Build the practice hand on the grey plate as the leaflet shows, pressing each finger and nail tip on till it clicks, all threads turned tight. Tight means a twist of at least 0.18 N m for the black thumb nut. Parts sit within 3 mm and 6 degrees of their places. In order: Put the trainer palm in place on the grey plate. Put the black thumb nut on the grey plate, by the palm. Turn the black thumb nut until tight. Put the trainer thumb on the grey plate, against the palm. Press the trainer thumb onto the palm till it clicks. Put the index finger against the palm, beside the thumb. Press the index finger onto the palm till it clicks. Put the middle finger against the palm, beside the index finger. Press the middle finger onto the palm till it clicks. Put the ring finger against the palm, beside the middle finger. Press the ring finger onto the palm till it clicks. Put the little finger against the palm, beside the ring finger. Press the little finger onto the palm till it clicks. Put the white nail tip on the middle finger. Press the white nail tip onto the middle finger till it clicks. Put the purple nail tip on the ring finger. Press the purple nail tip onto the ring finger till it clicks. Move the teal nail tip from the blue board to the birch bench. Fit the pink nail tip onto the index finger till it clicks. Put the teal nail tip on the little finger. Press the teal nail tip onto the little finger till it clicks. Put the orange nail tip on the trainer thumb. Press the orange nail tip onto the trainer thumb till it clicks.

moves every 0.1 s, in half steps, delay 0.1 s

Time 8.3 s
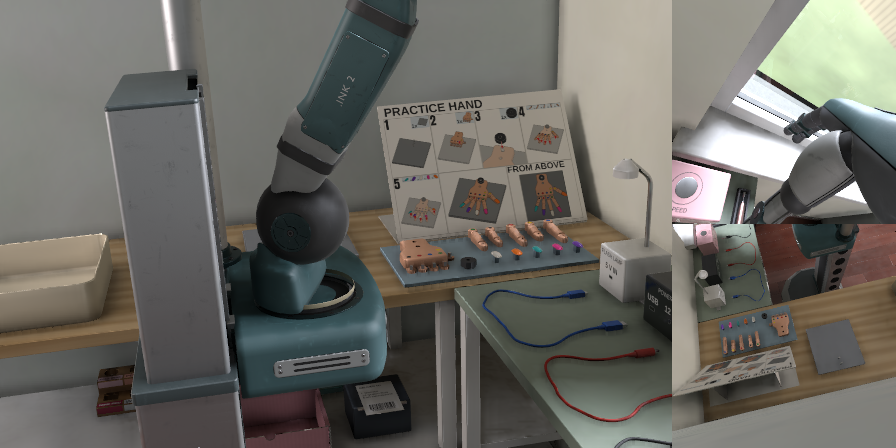C519 R634568459500600500598500479096t515488623i521606624m504606625e519503481

hold
R487502517500498500500
R473504536500496500500
R455506562502492500500
R441508579502490502500
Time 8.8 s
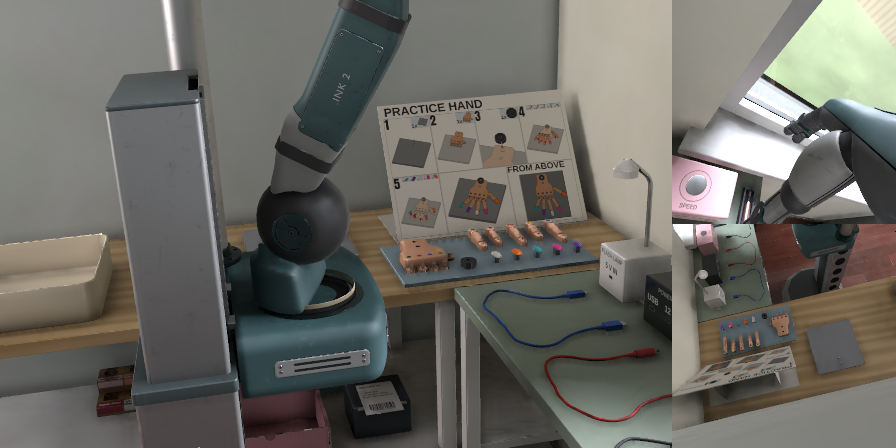C519 R629568466500600500598500481096t515488623i521606624m504606625e514501483

R428510599504488502500
R419510609504486502500
R416512618506484501500
R418514620506484501500
R420516621508484503500
